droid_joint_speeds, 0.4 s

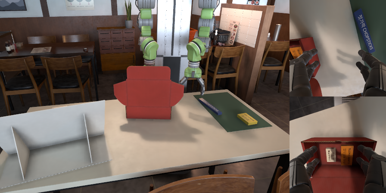R joints -5 -30 59 77 129 134 45, 411 -173 123, 0 -1 -100, 0 100 -1, 104, tips 19 -61 147, 18 60 147, -18 60 147, -18 -60 147. L joints -19 -17 55 67 132 132 51, 448 70 125, 0 0 -100, 16 99 0, 105, tips 18 61 147, 18 -60 147, -18 -60 147, -18 60 147. Torso joints 820. Base. Camera 1541 -156 622, -90 -3 -44, -4 100 -1

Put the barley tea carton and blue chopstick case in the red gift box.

[-0.69, 0.14, -0.13, 0.05, -0.07, 0.09, 0.60, 0.17, 0.000, 0.000, 0.000, 0.000, 0.000, 0.000, 0.000, 0.000, 0.000, 0.000, 0.000, 0.000, 0.62, -0.40, 0.27, 0.18, -0.06, 0.08, -0.83, 0.16, 0.000, 0.000, 0.000, 0.000, 0.000, 0.000, 0.000, 0.000, 0.000, 0.000, 0.000, 0.000, 0.000, 0.000, 0.000, 0.000]
